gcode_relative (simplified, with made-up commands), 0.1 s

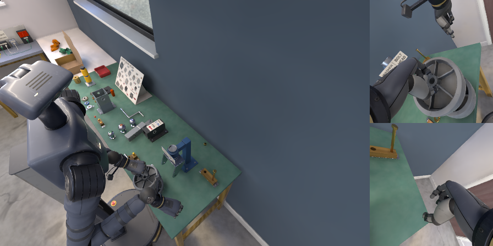R 314 -317 158, 0 1 -100, 77 -64 -1, 28, tips 15 17 124, 15 76 125, 6 44 75, -10 40 66, -22 40 60. L 249 -76 162, 22 -18 -96, -73 62 -28, 15, tips 15 -27 124, 15 -69 126, 6 -46 63, -10 -43 56, -22 -42 50. Base. Camera 235 -603 1178, 32 57 -76, 86 -50 -2

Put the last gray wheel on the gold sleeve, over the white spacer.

T1 G91 G1 X0.0 Y0.0 Z0.0 A0.0 B0.0 C0.0 S28.0
T2 G91 G1 X0.0 Y-0.4 Z-2.3 A-0.2 B0.2 C0.0 S0.5
